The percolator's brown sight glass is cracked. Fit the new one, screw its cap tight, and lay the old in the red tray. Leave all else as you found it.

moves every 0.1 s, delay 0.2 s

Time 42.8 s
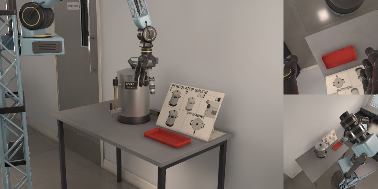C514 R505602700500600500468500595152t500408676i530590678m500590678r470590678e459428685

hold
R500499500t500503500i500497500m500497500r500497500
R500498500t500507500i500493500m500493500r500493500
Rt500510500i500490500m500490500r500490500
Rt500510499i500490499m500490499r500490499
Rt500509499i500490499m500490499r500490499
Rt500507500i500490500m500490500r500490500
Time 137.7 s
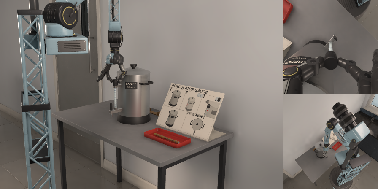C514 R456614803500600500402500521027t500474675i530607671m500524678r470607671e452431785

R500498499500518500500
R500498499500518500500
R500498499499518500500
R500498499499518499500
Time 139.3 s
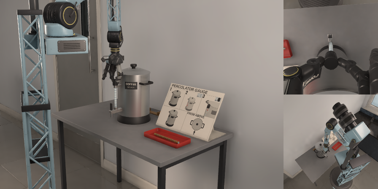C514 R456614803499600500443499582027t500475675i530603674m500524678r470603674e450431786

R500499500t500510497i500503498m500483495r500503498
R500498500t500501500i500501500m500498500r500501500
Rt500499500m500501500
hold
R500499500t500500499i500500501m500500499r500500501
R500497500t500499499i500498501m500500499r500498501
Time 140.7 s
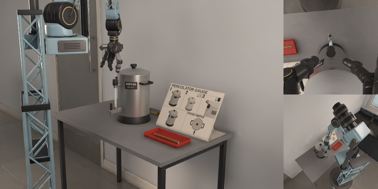C514 R455593802500600501444500583060t500458675i530616665m500541678r470616665e443413769

R497485498
hold
hold
hold
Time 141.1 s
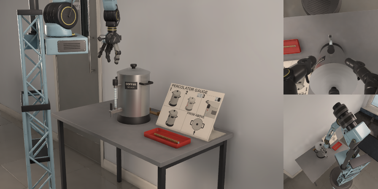C514 R453581800500600501444500583069t500453675i530623658m500545678r470623658e438405758

Ri500501500r500501500
hold
hold
R500501500
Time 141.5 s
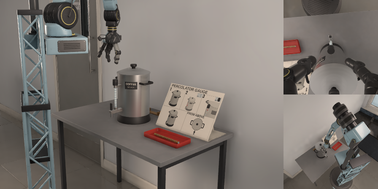C514 R453581800500600500444500583070t500453675i530625656m500545678r470625656e438405758

hold
R500500500
hold
hold
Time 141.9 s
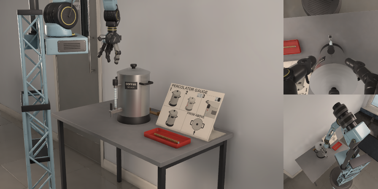C514 R453581800499600500444500583070t500453675i530625657m500545678r470625657e438405758

hold
hold
hold
hold
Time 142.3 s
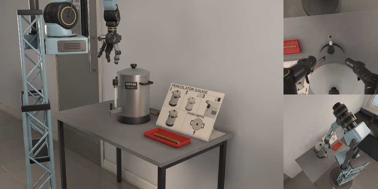C514 R453581800499600500444500583070t500453675i530625657m500545678r470625657e438405758

hold
hold
hold
hold
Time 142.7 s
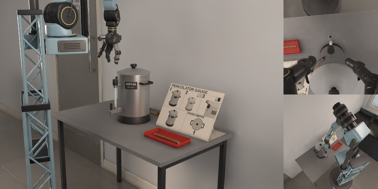C514 R453581800499600500444500583070t500453675i530625657m500545678r470625657e438405758

done
